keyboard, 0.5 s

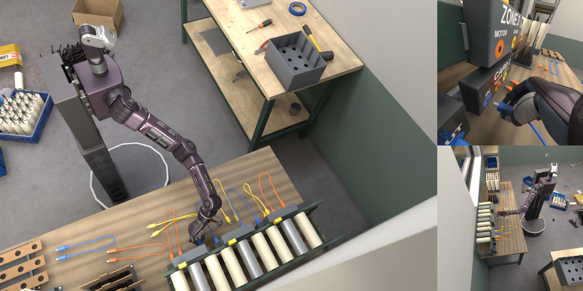R 25 1422 306, 20 89 -42, -90 0 -43, 10, tips 13 27 105, 20 50 105, 5 51 105, -8 36 47, -18 35 43. Base. Camera 2232, 7 87 49, 100 -8 0

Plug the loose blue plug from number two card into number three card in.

> d6 s13 i2 e3 j1 x10 thumb -1 0 0
